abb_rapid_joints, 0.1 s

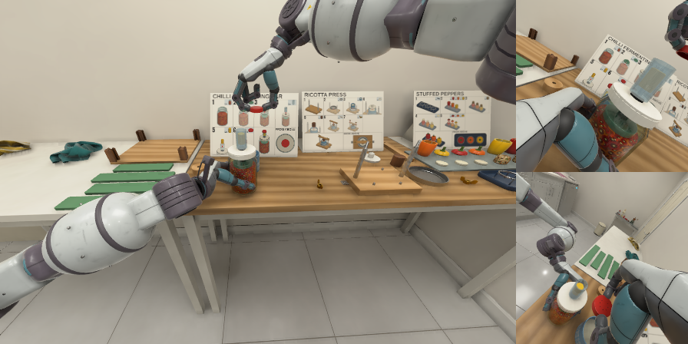R joints 152 6 -104 53 -30 79 114, 812 167 255, 1 0 -100, -33 94 0, 19, tips 24 31 133, 25 85 134, 9 56 78. L joints 65 57 -32 134 17 -66 126, 737 201 46, 61 -64 -47, -72 -69 0, 89, tips 22 0 155, 30 -109 155, 6 -110 155. Torso joints 271. Camera 267 22 381, 82 21 -53, 25 -97 0
T_ROB_R: MoveAbsJ [151.8,5.8,-104.4,53.1,-30.2,79.2,114.5], vmax, fine, tool0;
T_ROB_R: g_MoveTo 18.7;
T_ROB_R: Set_thumb [24.3,31.0,133.2];
T_ROB_R: Set_index [25.5,84.5,134.3];
T_ROB_R: Set_middle [8.7,55.6,78.0];
T_ROB_L: MoveAbsJ [65.1,57.4,-31.8,134.4,16.7,-65.7,126.2], vmax, fine, tool0;
T_ROB_L: g_MoveTo 89.2;
T_ROB_L: Set_thumb [21.6,-0.1,155.0];
T_ROB_L: Set_index [29.7,-109.3,155.3];
T_ROB_L: Set_middle [5.9,-110.2,154.7];
Set_torso [271.1];

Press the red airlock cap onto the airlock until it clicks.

T_ROB_R: MoveAbsJ [151.7,5.6,-102.4,57.0,-29.7,81.3,111.5], vmax, fine, tool0;
T_ROB_R: g_MoveTo 3.9;
T_ROB_R: Set_thumb [26.3,51.0,125.9];
T_ROB_R: Set_index [28.4,65.8,126.4];
T_ROB_R: Set_middle [8.7,55.7,77.9];
T_ROB_L: MoveAbsJ [65.1,57.4,-31.8,134.3,16.8,-65.5,126.2], vmax, fine, tool0;
T_ROB_L: g_MoveTo 74.6;
T_ROB_L: Set_thumb [22.8,-31.1,156.0];
T_ROB_L: Set_index [29.0,-86.3,154.3];
T_ROB_L: Set_middle [6.2,-99.1,153.8];
